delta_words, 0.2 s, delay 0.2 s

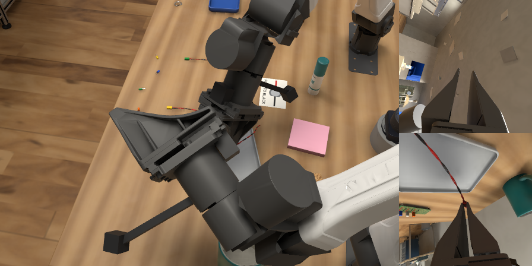R 60 582 424, -34 81 -47, 64 -17 -75, 5. L -92 360 297, -57 -32 76, -10 -89 -45, 20. Camera 659, 0 79 61, 100 0 0

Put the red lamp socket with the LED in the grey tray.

R left 7 down 28 near 20 tipaway 3 ccw 2 tipleft 5 close 5 L left 2 up 5 near 12 ccw 2
